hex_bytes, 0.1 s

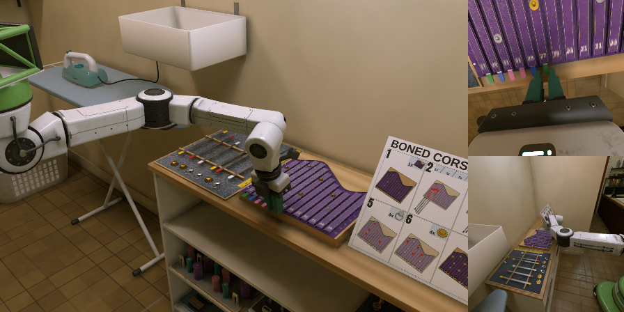R 93 694 970, 16 97 16, 73 0 -69, 15. Base. Camera 752, -1 48 88, 100 3 0

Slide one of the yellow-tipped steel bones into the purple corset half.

82C71E7B0800800800D7C800800800
